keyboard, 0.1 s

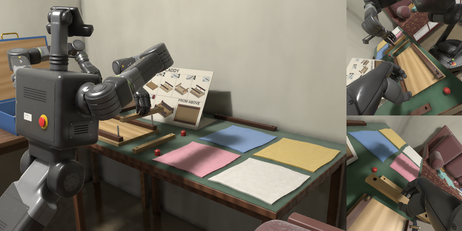R -152 455 1590, -1 100 -1, 73 0 -68, 18, tips 16 32 124, 22 65 125, 4 65 125, -12 65 121, -28 62 109. L -436 398 1841, 0 100 1, -72 0 69, 39, tips 15 -20 125, 21 -74 125, 4 -74 125, -13 -75 122, -27 -76 110. Base. Camera 1349, -1 29 96, 100 3 0

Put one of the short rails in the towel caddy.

R> a10 f1 w3 x15
